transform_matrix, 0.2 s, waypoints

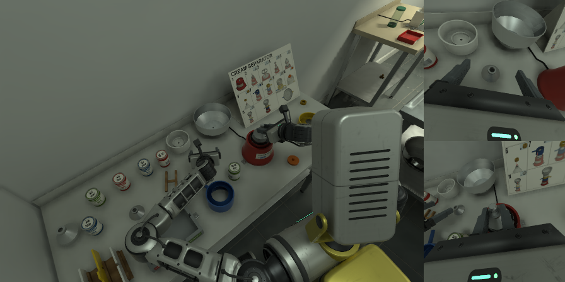R 493 -127 180, 81 13 -58, 16 -99 0, 25. L 562 119 96, 77 -29 -57, -35 -94 0, 100. Base. Camera 22 306 873, 58 -24 -78, -45 -89 -6
right matrix: 0.569 0.158 0.807 0.493 0.089 -0.987 0.131 -0.127 0.818 -0.003 -0.576 0.180; gripper: 0.025
left matrix: 0.538 -0.350 0.767 0.562 -0.200 -0.937 -0.287 0.119 0.819 0.001 -0.574 0.096; gripper: 0.100
base: 0.000 0.000 0.000

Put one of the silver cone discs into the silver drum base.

right matrix: 0.569 0.159 0.807 0.493 0.088 -0.987 0.132 -0.127 0.818 -0.004 -0.576 0.159; gripper: 0.000
